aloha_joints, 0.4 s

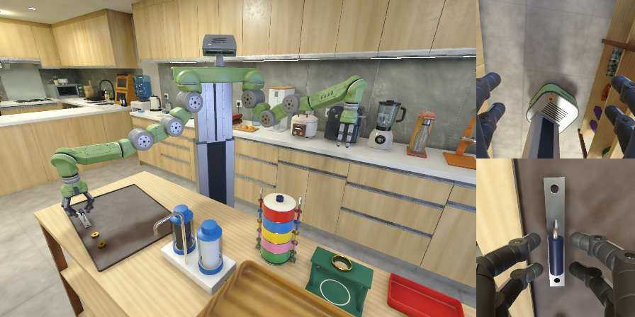R joints 73 45 18 29 143 113 -41, 258 -764 52, 0 0 -100, -37 93 0, 29, tips 19 -23 147, 18 23 147, -18 23 147, -18 -23 147. L joints 24 53 61 2 114 156 -144, 598 425 336, 0 0 -100, 60 -80 0, 115, tips 19 66 147, 18 -65 147, -18 -65 147, -18 65 147. Torso joints 704. Base. Camera 1313 -476 642, -84 39 -37, 42 91 1
[0.419, 0.917, 1.062, 0.041, 1.982, 2.715, -2.514, 0.91, 0.019, 0.066, 0.147, 0.018, -0.065, 0.147, -0.018, -0.065, 0.147, -0.018, 0.065, 0.147, 1.270, 0.788, 0.322, 0.501, 2.500, 1.966, -0.722, 0.23, 0.019, -0.023, 0.147, 0.018, 0.023, 0.147, -0.018, 0.023, 0.147, -0.018, -0.023, 0.147, 0.704, 0.000, 0.000, 0.000]

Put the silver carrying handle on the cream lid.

[0.419, 0.916, 1.062, 0.042, 1.982, 2.715, -2.513, 0.91, 0.019, 0.066, 0.147, 0.018, -0.065, 0.147, -0.018, -0.065, 0.147, -0.018, 0.065, 0.146, 1.270, 0.791, 0.316, 0.499, 2.503, 1.959, -0.719, 0.15, 0.019, -0.016, 0.147, 0.018, 0.018, 0.147, -0.018, 0.018, 0.147, -0.018, -0.018, 0.147, 0.704, 0.000, 0.000, 0.000]
